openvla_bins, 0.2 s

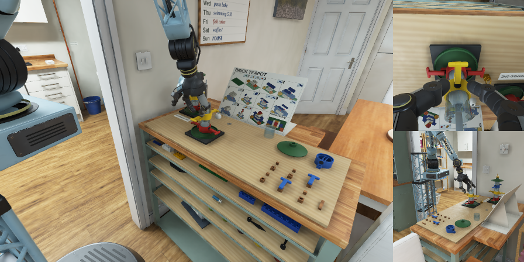R 2 -90 819, 17 70 70, -71 -41 57, 27, tips 0 -26 176, 30 120 161, 0 24 178, -30 111 168. Camera 471, 1 -88 -48

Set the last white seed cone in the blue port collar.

128 125 127 128 128 128 44 128 128 128 128 129 127 128 128 128 128 133 123
